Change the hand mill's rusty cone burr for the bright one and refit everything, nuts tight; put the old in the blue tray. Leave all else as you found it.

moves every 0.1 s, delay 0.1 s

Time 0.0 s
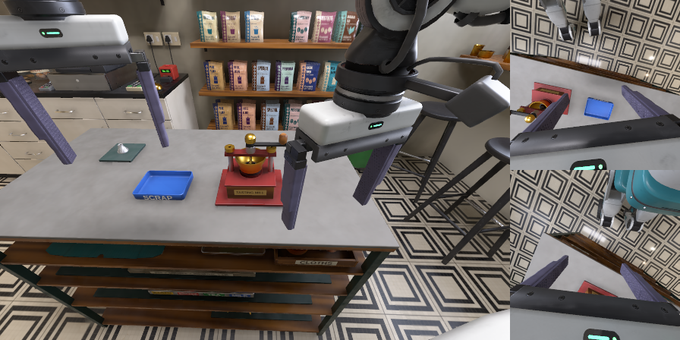C539 R534564301500600500407500464128e605486281 L449546317500600500407500464128e416491251

hold
B505500495
B518500482
B534499467
L500502504 B544498456
R501501502 B546498454
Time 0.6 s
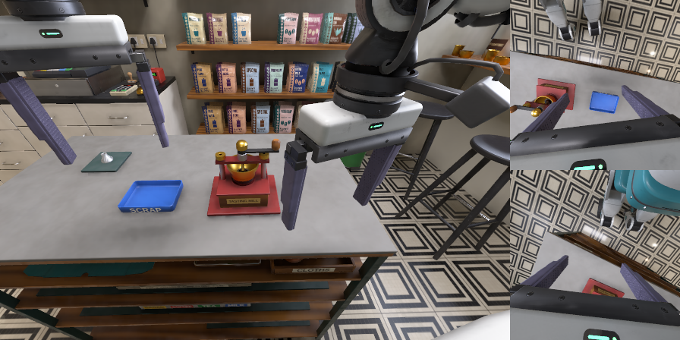C539 R534564302500600501407500464128e605486281 L449546317500600500407500464128e416491247

B540499460
B527499473
hold
R499499498 L500499497
hold
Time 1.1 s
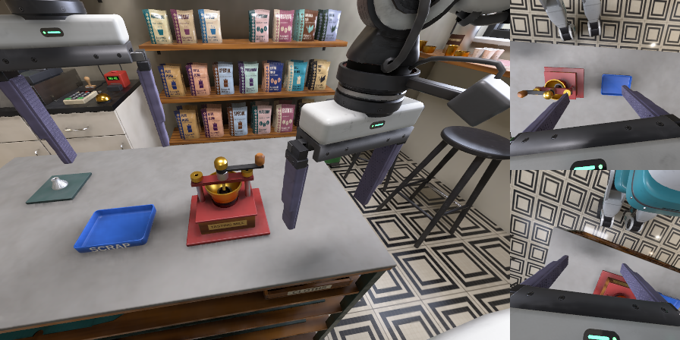C539 R534564301500600500407500464128e606486280 L449546317500600499407500464128e416491250

hold
R500501502
hold
hold
hold
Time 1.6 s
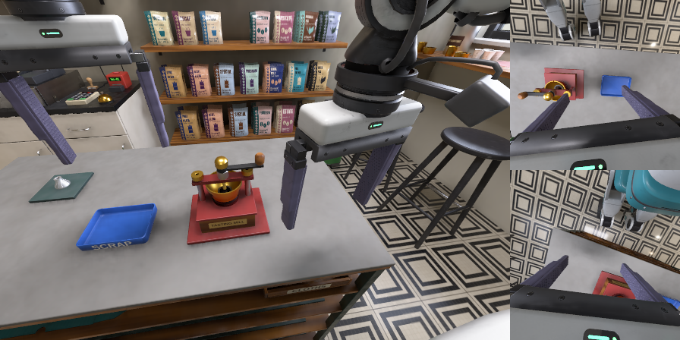C539 R534564301500600500407500464128e605486281 L449546317500600500407500464128e416491251

L498500500
L491500499
L481500498
L467500496
L456500495
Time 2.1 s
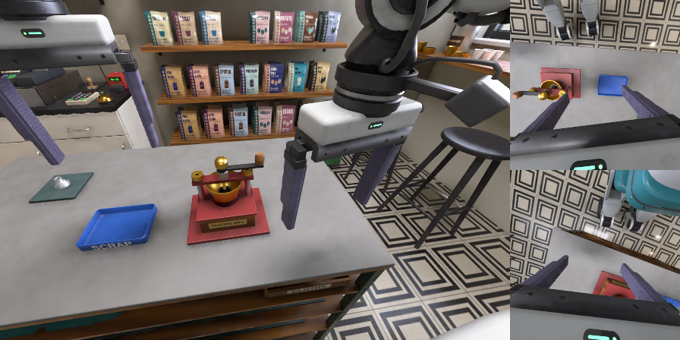C539 R534564301500600500407500464128e605486281 L445546316500600500407500464128e413492250

L449501494e478505484
L447501493
L447499493
L450500494
L459501495
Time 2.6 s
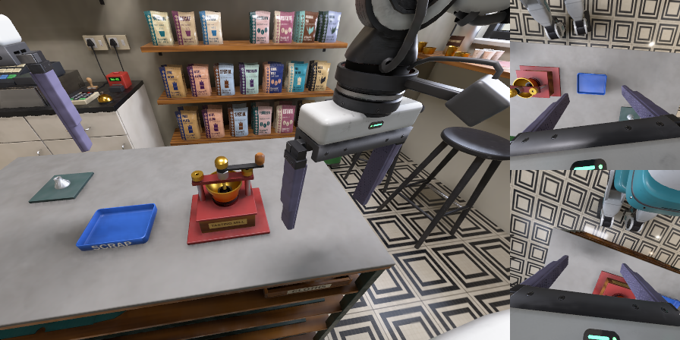C539 R534564301500600500407500464128e605486281 L415546312501600500407501464128e401496241

L469500497
L479499498
L487500499
L494500499
hold
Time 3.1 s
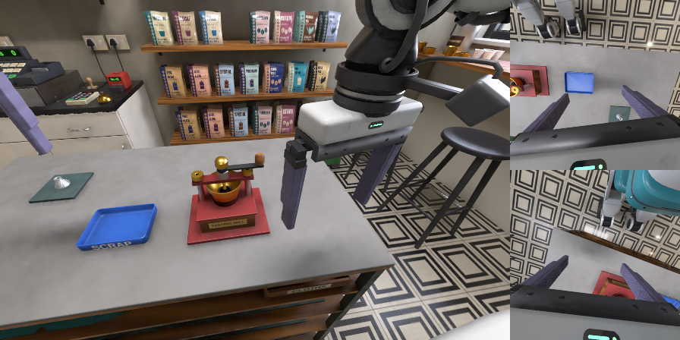C539 R534564301500600500407500464128e606486281 L402546311500600500407500464128e397499239

L500500500
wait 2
R499500500500501501500
R498499499499502502500
R497498498498504504500
R495497498497507507500e509504495
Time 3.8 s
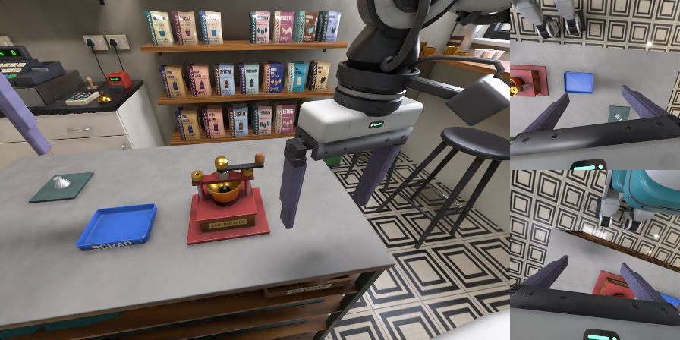C539 R533564301497600499406497466128e606486281 L401546311500600500407500464128e397499238

R493496497495510510500e512504492
R490494497494512512500e514507492
R487491497493514514500e517511492
R485488498491517517500e519515491
R482484499489518519500e521517490
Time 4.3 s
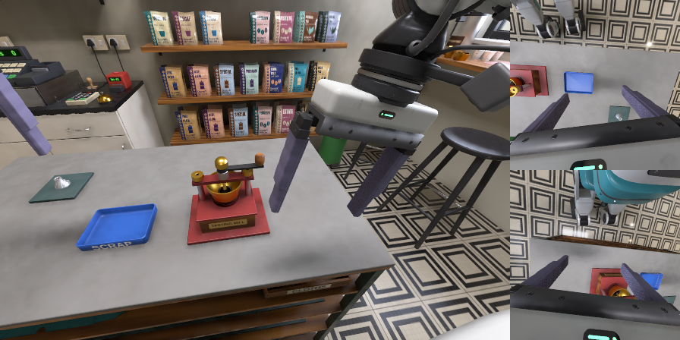C539 R528561300478597492404477486128e613490278 L401546311500600500407500464128e396499238

R480478501487519522500e521519490
R478472504485521524500e523523490
R478467507483522526500e523527491
R480461510480522528500e522532492
R482454514477521530500e520535494
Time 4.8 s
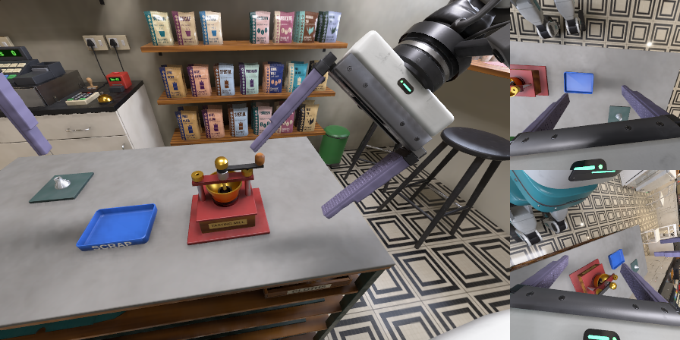C539 R516545302430570485431439538128e626502272 L402546311500600500407500464128e396499238

R485449518475520531500e518539497
R490447523471519532500e515542501
R496446528467516533500e511545506
R501446532463514534500e506546509
R504449537458511534500e502547513
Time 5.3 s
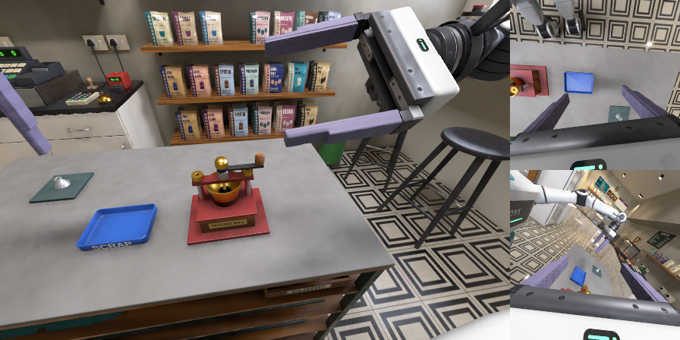C539 R511516314401509494490453588128e634524272 L402546311500600500407500464128e396499238

R505454541452506534500e496547519
R505462546446501532500e490543524
R501473548443496530500e485536526
R493484544441491526500e481529528
R486496539440487522500e481520526
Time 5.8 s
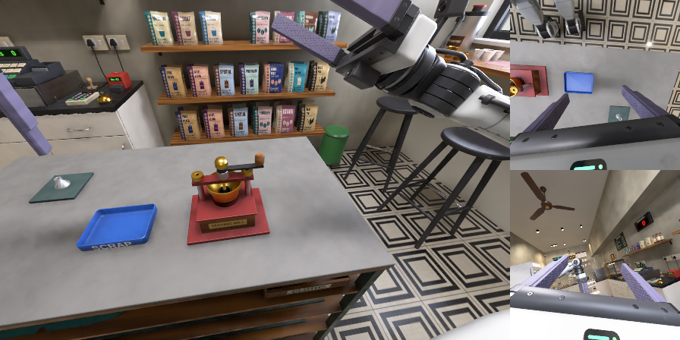C539 R512496338411458519494550586128e631547282 L401546311500600500407500464128e396499238

R480505532441485519500
R475512524442483515500
R472517516442481512500
R471521506443481510500
R470524497443481508500
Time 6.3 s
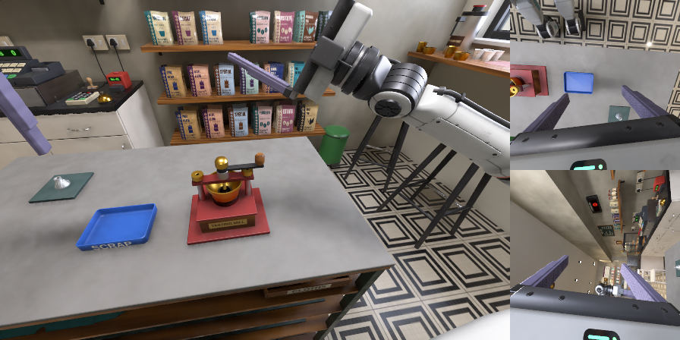C539 R499501351414466537459590486128e620553295 L401546311500600500407500464128e397499238

R470527489443481505500
R470528484443482502500e485494515
R470531479441484498500e482491517
R470535475440485493500e481487518 L500500500
R469539475442488487500e473484522
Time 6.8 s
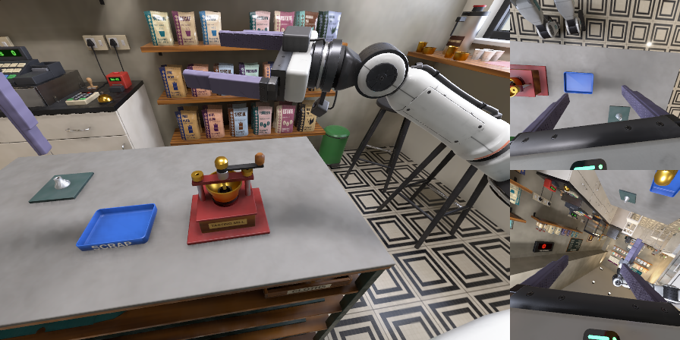C539 R482517343403502525476518405128e612550304 L401546311500600500407500464128e397499238

R470542478448492481500e466479524
R473543483457496476500e461473524
R479541488466500473500e459470520 Le500501500
R486539492473503471500e458466516
R494535495479506470500e460465511
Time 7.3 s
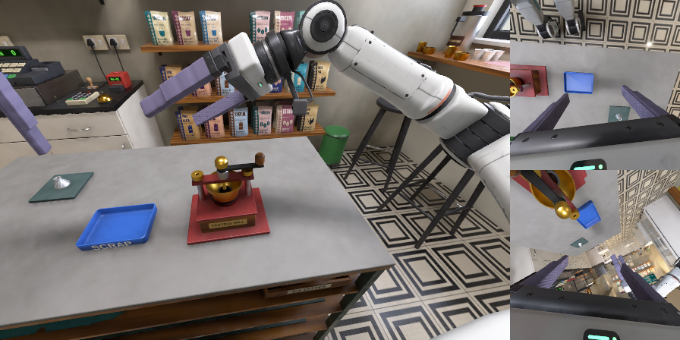C539 R467540333414551495473447420128e593538316 L402546311500600500407500464128e397499238

R501528498484508470500e462465506
R507521500488510470500e461464502
R512515502491512472500e465466498
R515508504494514474500e469466494
R518501505496514476500e472468491
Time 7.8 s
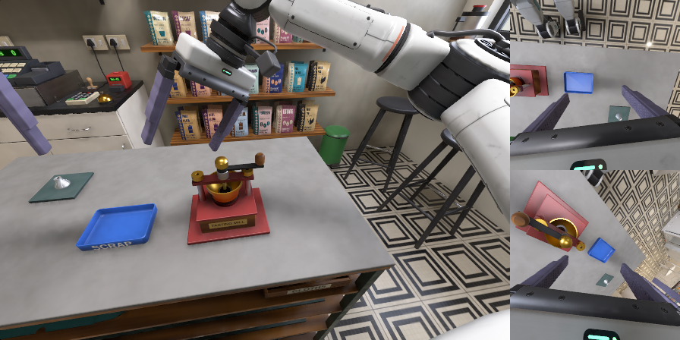C539 R469552332448585488435452441128e572519319 L402546311500600500407500464128e397499238

R519496504498514478500e475471489
R519493504500514481500e478474489
R517490503501514484500e481478489
R516488503501513486500e483481489
R514488502502511488500e485483489
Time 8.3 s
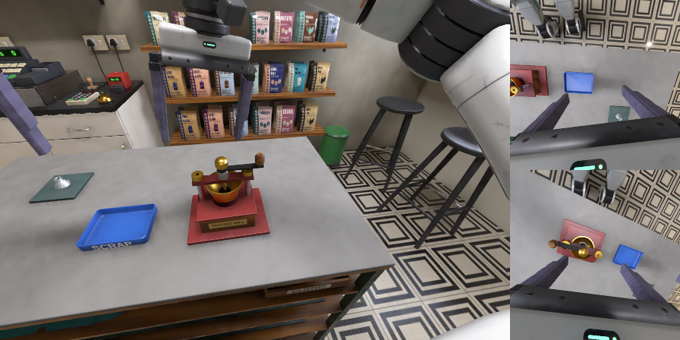C539 R479550335482598495408482465128e559504313 L402546311500600500407500464128e396499239

R512489501502509490500e488486490
R509490500502507493500
R506492501501505495500
R504496501501503497500
R502499500
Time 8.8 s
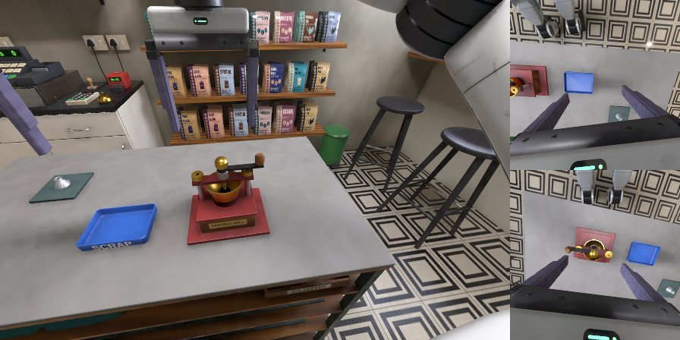C539 R485543336499600500402499481128e552497308 L402546311500600500407500464128e396499239

hold
R500500500500500500500
hold
R499500500500500500460
R500500500500500500460
R500500500500500500460
